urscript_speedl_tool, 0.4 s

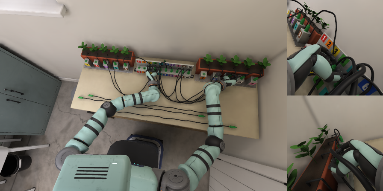R 443 850 367, 33 41 85, 93 2 -36, 0, tips 16 32 88, 17 44 89, 5 37 55. L -14 861 449, 53 10 84, 85 -1 -53, 12, tips 14 -22 91, 14 -57 92, 5 -36 62. Base. Camera 940, -10 96 28, 99 10 0

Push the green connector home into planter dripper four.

speedl(in_tool([-0.006, 0.000, 0.001, 0.00, 0.00, 0.00]), a=5) # right
rq_move(255) # right
set_thumb([0.000, 0.000, 0.000]) # right
set_index([0.000, 0.000, 0.000]) # right
set_middle([0.000, 0.003, -0.006]) # right
speedl(in_tool([0.000, -0.002, 0.002, 0.00, 0.00, 0.00]), a=5) # left
rq_move(225) # left
set_thumb([0.000, -0.003, 0.000]) # left
set_index([0.000, 0.002, 0.000]) # left
set_middle([0.000, 0.000, 0.000]) # left
set_base([0.000, 0.000, 0.000])
